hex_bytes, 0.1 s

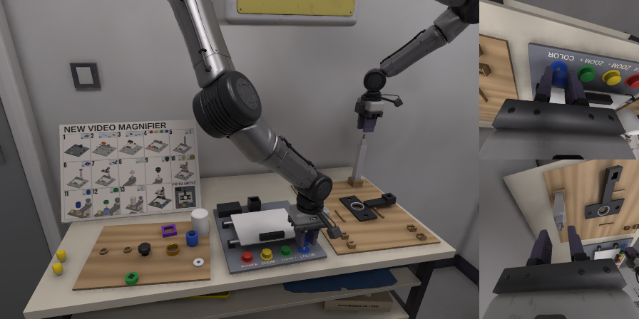R 475 330 1051, 0 100 0, 17 0 -99, 30. L 188 530 653, 0 100 0, -97 0 -23, 24. Base. Camera 584, 0 41 91, 100 -1 0

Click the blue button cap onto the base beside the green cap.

800800800800800800AD980380580F800800800D94800800800
